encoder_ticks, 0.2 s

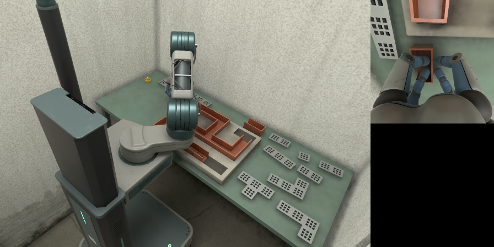R joints 39 -80 40 90 0 50 -93, 520 186 38, 0 0 -100, -69 72 0, 24, tips 0 -22 157, 22 0 158, 0 22 158, -21 0 158. Torso joints 565. Base. Camera -384 -527 857, 61 43 -66, 62 -78 6
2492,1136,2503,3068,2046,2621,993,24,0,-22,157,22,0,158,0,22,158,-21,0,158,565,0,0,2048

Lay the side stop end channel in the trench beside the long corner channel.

2492,1136,2503,3068,2046,2620,993,14,0,-17,157,18,0,158,0,16,158,-15,0,158,565,0,0,2048
